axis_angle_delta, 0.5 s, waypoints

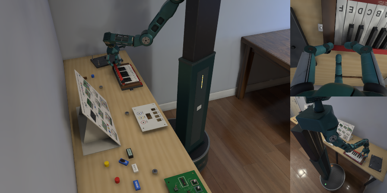R 456 232 69, -3 -3 -100, -67 74 0, 35, tips 0 -25 152, 23 13 153, -23 13 152. Base. Camera -979 1176 954, 62 -53 -58, -67 -74 -3

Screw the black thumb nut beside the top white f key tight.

position: 2.3 -0.5 0.3; rotation: 0.41 -0.43 0.81 4.1; gripper: 3.4; thumb: 0.0 0.2 -0.1; index: 0.0 0.0 0.0; middle: 0.0 0.0 0.0
base: 0.1 0.0 0.2
